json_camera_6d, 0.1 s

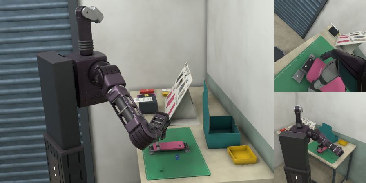R 98 261 1908, 5 95 32, -6 -31 95, 81, tips 13 -11 103, 20 89 104, 5 90 106, -9 34 56, -18 32 50. Base. Camera 1681, -5 -95 -31
{"arm": {"position": [0.098, 0.261, 1.908], "rotation": [-0.997, 0.065, -0.038, -0.057, -0.312, 0.948], "gripper": 0.081, "thumb": [0.013, -0.011, 0.103], "index": [0.020, 0.089, 0.104], "middle": [0.005, 0.090, 0.106], "ring": [-0.009, 0.034, 0.056], "little": [-0.018, 0.032, 0.050]}, "base": [0.000, 0.000, 0.000]}

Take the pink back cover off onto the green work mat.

{"arm": {"position": [0.098, 0.267, 1.909], "rotation": [-0.997, 0.065, -0.038, -0.057, -0.313, 0.948], "gripper": 0.081, "thumb": [0.013, -0.010, 0.103], "index": [0.020, 0.089, 0.104], "middle": [0.005, 0.090, 0.105], "ring": [-0.009, 0.034, 0.056], "little": [-0.018, 0.032, 0.050]}, "base": [0.000, 0.000, 0.000]}
